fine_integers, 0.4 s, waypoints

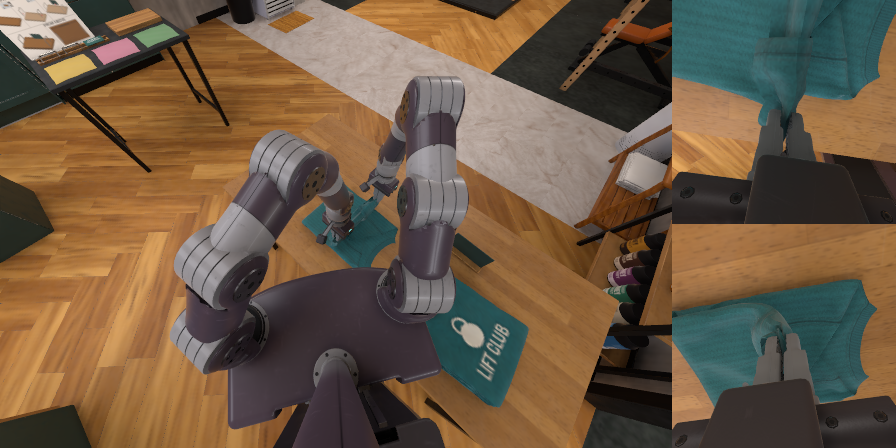R 440 -275 144, 0 0 -100, -83 -56 -1, 7. L 317 -88 145, 0 1 -100, -83 -56 0, 8. Base. Camera 5 -15 862, 44 -10 -89, -21 -98 0
44037,-27464,14388,-27672,14758,-20,688,31718,-8790,14469,-27662,14716,144,843,0,0,0

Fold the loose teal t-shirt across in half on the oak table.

42169,-29289,10148,-27680,14766,-76,776,29761,-10534,10201,-27689,14732,111,803,20,16,0
